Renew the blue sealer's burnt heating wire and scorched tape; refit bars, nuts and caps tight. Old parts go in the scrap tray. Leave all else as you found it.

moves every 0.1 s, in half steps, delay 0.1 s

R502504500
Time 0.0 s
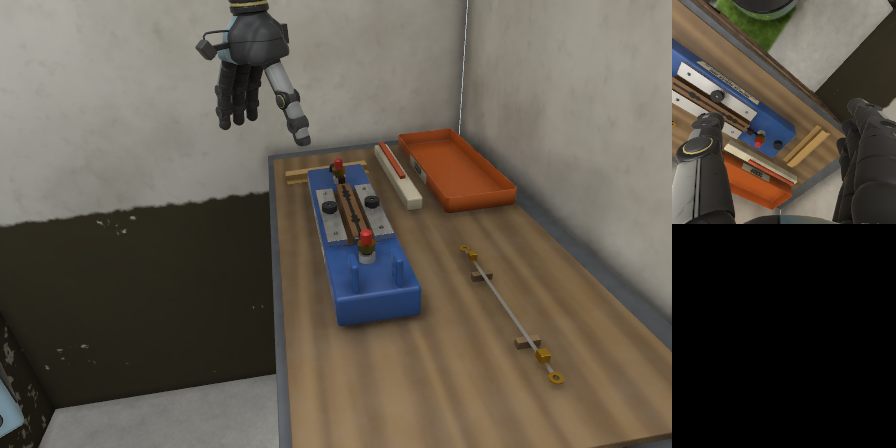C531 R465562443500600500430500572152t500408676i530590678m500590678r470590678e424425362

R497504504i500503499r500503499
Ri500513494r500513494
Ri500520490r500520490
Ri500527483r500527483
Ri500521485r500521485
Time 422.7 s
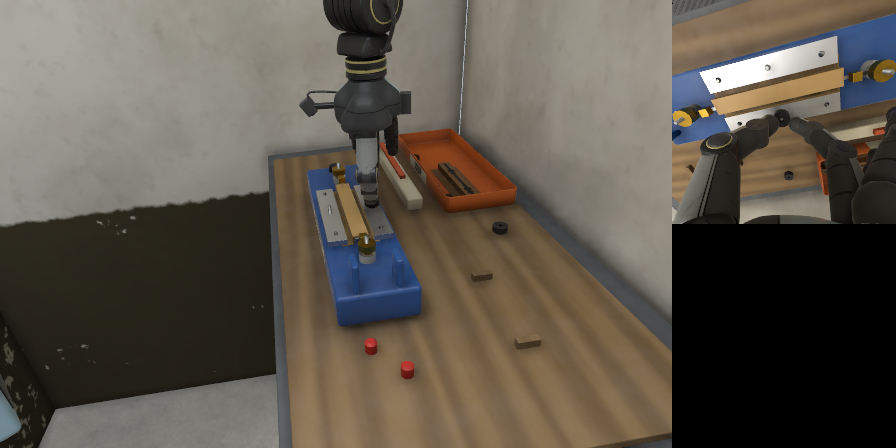C531 R507584421500600500496500600012t500481676i530624657m500517679r470625657e449437363

R500504500498400500500
R500504500498400502500
R500504500500400502500
R500504500500400500500
R500504500500400500500e516494464
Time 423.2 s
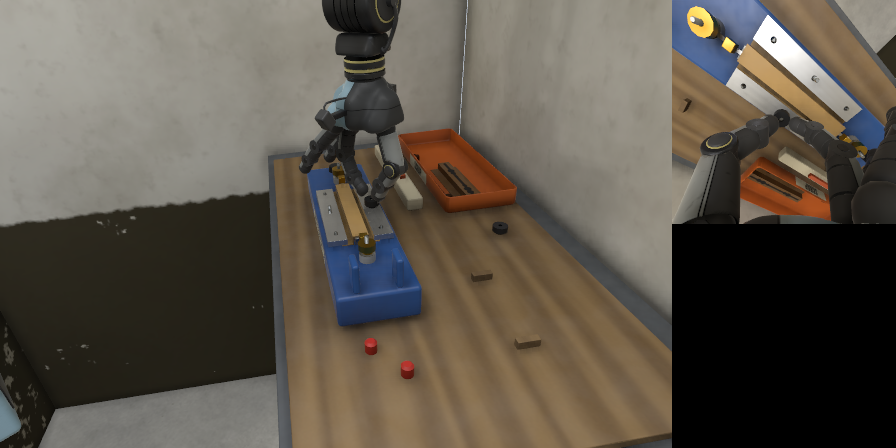C531 R506584421500600500417500556012t500481676i530624657m500517679r470625657e457438355

R500504502500400500500
R502504500500400500500
R502502498500400500500
R502502500500400502500
R502506500500406502500
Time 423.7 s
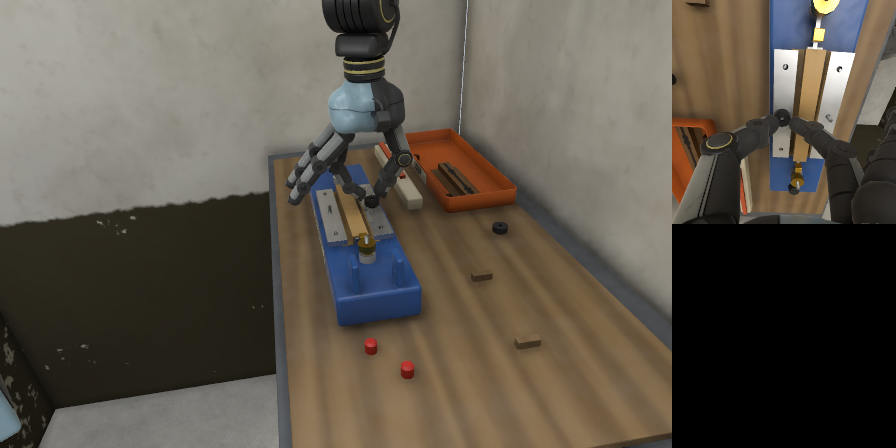C531 R506584420500600500406500467012t500481676i530624657m500517679r470625657e465440346

R502514500500442500500
R500520502500486500500
R499516506500538500500
R499512504500580500500
R499512504500600500500
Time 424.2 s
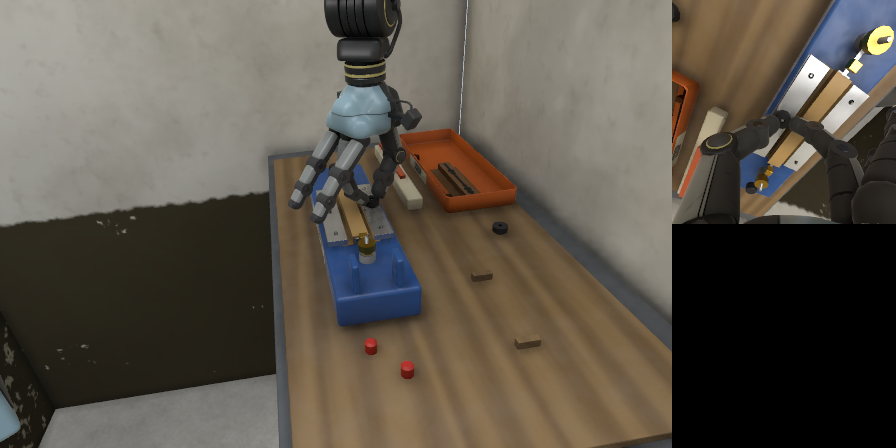C531 R507586420500600500412500452012t500482675i530624657m500517679r470625657e465441347

R500510502500604502500t500499501m500499499
R502510502500604502500t500499501
R500510502500604502500e456484533
R500510502500604502500
R500510502500604502500t500498501
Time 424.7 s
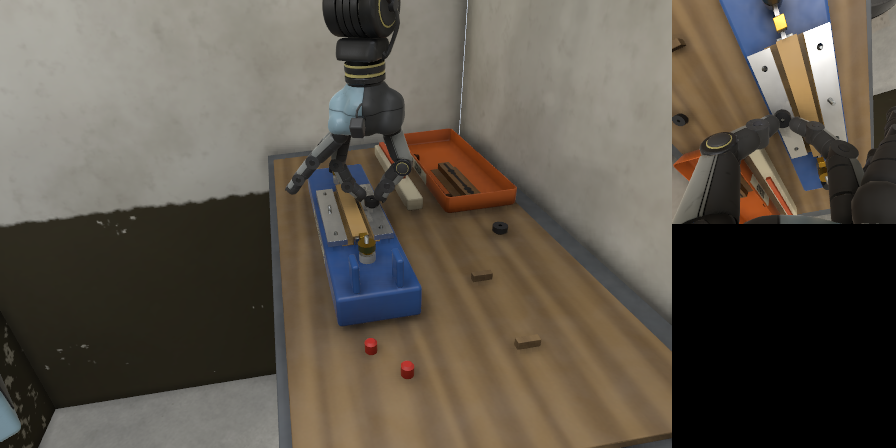C531 R507586421500600501409500542012t500482675i530624657m500517678r470625657e457439356

R502512502500604502500
R502512502500604502500
R502510502500604502500
R502510502500602502500
R502512502500602500500
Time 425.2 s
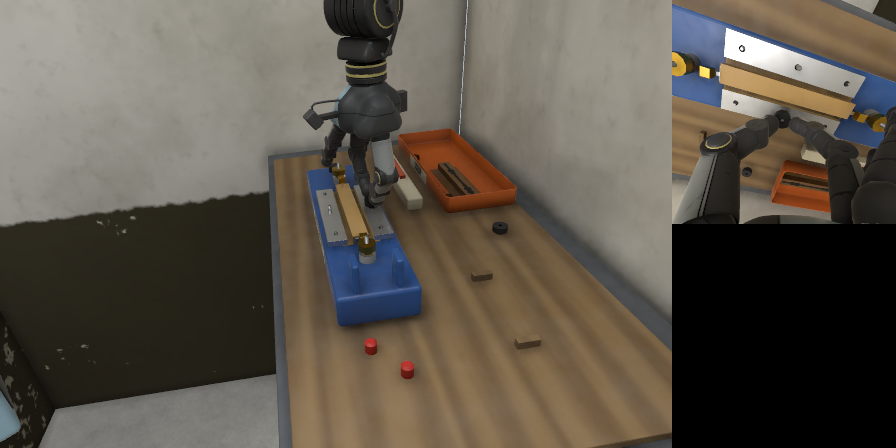C531 R507586421500600500480500598012t500481675i530624657m500517678r470625657e449438365

R500512502500604500500
R500510502500604500500t500499502
R502510502500604500500
R502510502502604500500t500498502m500500501
R502512502502604500500e459500528
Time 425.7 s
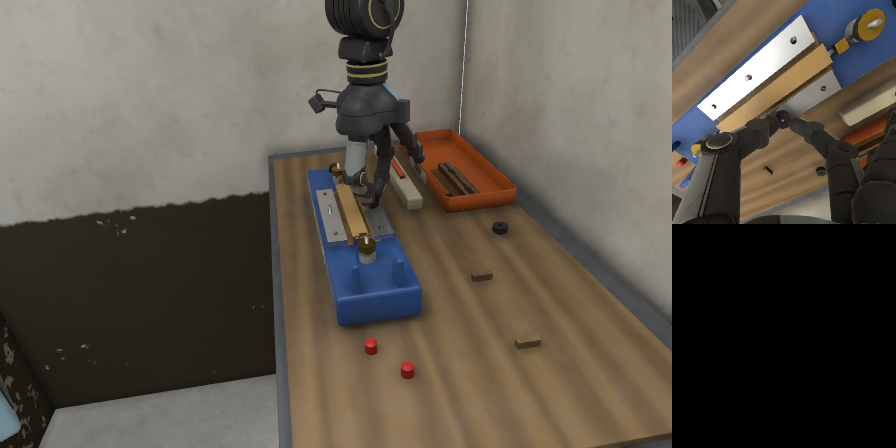C531 R507586421500600500567500575011t500482676i530624657m500517678r470625657e441439373

R502512502500602500500e456502531
R502512502500602500500m500499500e459502530
R502512502500604498500
R502512500500604498500t500497501
R502512500500604498500
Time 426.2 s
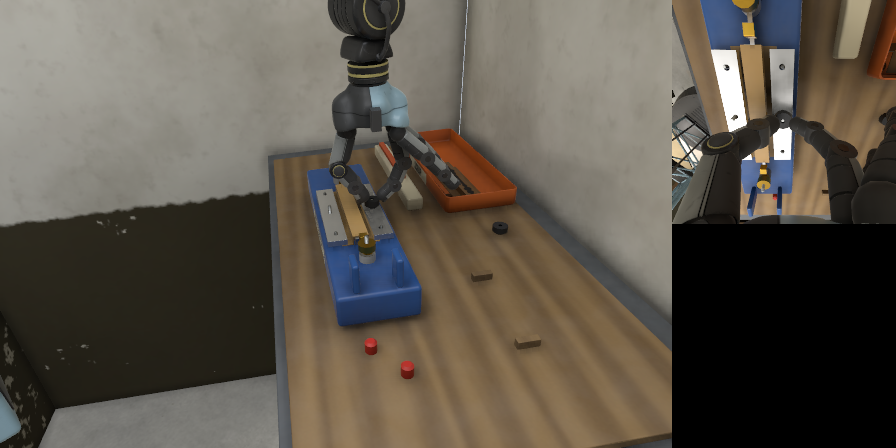C531 R507586420500600500600500491011t500482676i530624657m500517679r470625657e432442383

R502512500500604500500m500499499
R502512502500602500500t500497501
R502512502500602498500
R500510502500602498500
R500510502500602500500
